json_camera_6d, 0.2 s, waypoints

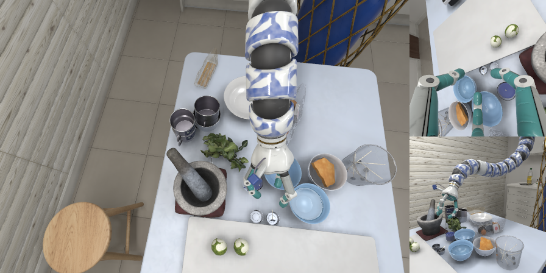R 167 138 560, 17 85 51, -41 -40 81, 56, tips 0 -36 146, 31 18 147, -31 18 147. Camera 761, -2 -35 -94
{"arm": {"position": [0.167, 0.138, 0.560], "rotation": [-0.894, 0.346, -0.284, -0.415, -0.405, 0.815], "gripper": 0.056, "thumb": [0.000, -0.036, 0.146], "index": [0.031, 0.018, 0.147], "middle": [-0.031, 0.018, 0.147]}}

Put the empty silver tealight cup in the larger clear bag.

{"arm": {"position": [0.152, 0.169, 0.549], "rotation": [-0.911, 0.381, -0.157, -0.304, -0.362, 0.881], "gripper": 0.056, "thumb": [0.000, -0.036, 0.146], "index": [0.031, 0.018, 0.146], "middle": [-0.031, 0.018, 0.147]}}
